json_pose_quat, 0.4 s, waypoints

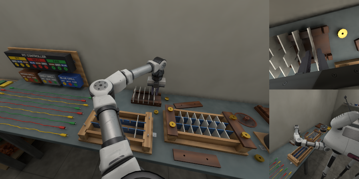R 824 -18 934, 0 0 -100, 2 -100 0, 18. Base. Camera 254 16 1410, 77 15 -63, 19 -98 0
{"arm": {"position": [0.824, -0.018, 0.934], "rotation": [0.001, 1.000, 0.011, 0.001], "gripper": 0.018}, "base": [0.000, 0.000, 0.000]}

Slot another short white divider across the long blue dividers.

{"arm": {"position": [0.823, -0.018, 0.935], "rotation": [-0.003, 1.000, 0.011, 0.001], "gripper": 0.000}, "base": [0.000, -0.001, 0.000]}
